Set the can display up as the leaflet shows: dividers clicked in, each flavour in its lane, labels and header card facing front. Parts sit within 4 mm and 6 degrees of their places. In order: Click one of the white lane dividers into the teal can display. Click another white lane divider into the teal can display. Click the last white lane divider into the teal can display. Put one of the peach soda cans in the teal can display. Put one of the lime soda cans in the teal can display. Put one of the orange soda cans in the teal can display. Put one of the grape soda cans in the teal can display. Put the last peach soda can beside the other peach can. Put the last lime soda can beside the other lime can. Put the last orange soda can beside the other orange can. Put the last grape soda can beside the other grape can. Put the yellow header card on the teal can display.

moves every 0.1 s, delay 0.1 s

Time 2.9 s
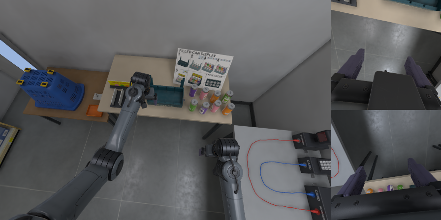C567 R557695275500600500401500510094e558652185 L472693348500600500599500490094e448639260 E506566

hold
B500500502
B500501508
B500502515
B500503523
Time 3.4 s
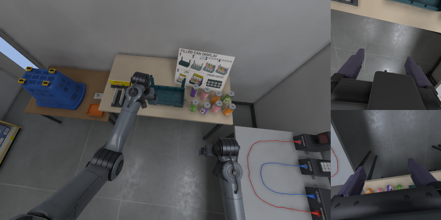C567 R557695275500600500401500510094e558652184 L473693348500600500599500490094e449639261 E506566

B500504531
B500506538
B501507544
B501509550
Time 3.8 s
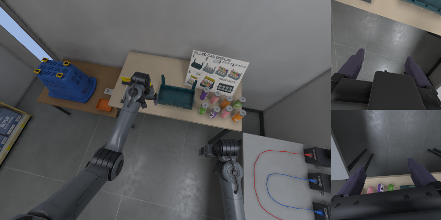C567 R557695275500600500401500510094e558652184 L473693348500600500599500490094e450639261 E506566

B501510557
B502512562
B503514567
B504515571
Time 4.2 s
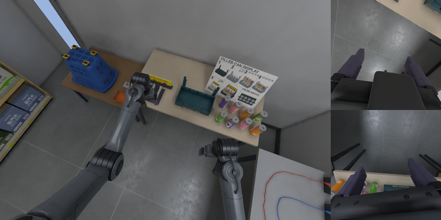C567 R557695275500600500401500510094e559652183 L473693348500600500599500490094e450639261 E506566

B506517575
B508518577
B509520580
B511521582
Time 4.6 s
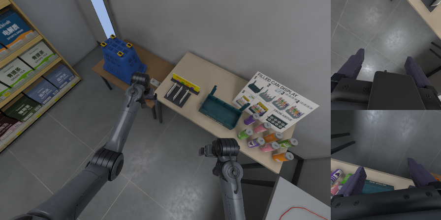C567 R557695275500600500401500510094e559652182 L472693348500600500599500490094e451639261 E506566

B513521582
B515520582
B517520582
B518520581
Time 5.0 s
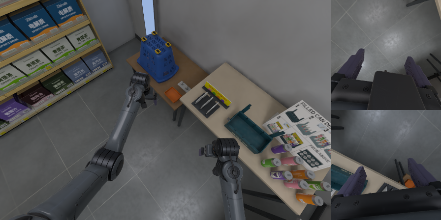C567 R557695275500600500401500510094e559652182 L473693348500600500599500490094e451639261 E506566

B519518578
B520516575
B520515572
B520514568
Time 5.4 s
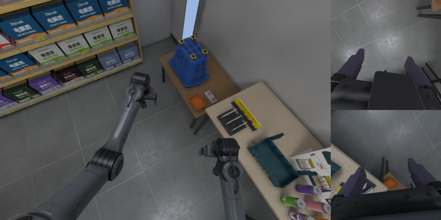C567 R557695275500600500401500510094e559652182 L473693348500600500599500490094e450639260 E506566

B519511563
B518509558
B517508552
B516506546
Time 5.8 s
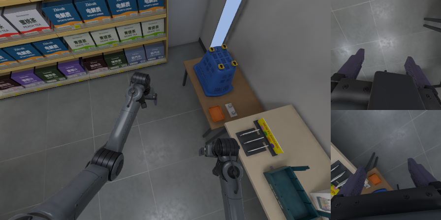C567 R557695275500600500401500510094e558652183 L473693348500600500599500490094e450639260 E506566

B513505539
B511504532
B508503525
B506502518
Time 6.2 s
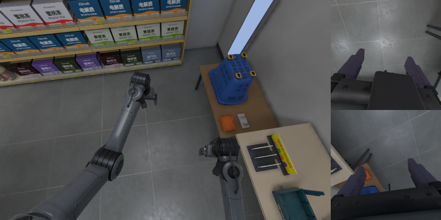C567 R557695275500600500401500510094e558652184 L472693348500600500599500490094e449639260 E506566

B503502510
hold
hold
hold
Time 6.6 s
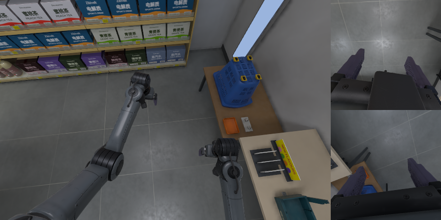C567 R557695275500600500401500510094e558652185 L472693348500600500599500490094e448639260 E506566

hold
hold
E496499
E479494
E451486
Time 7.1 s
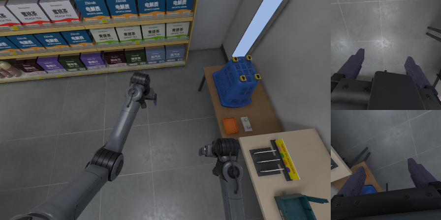C567 R556695275500600500400500509094e559652185 L471693347500600500600500491094e448639260 E505566

E419477
E389469
E366462
E352458
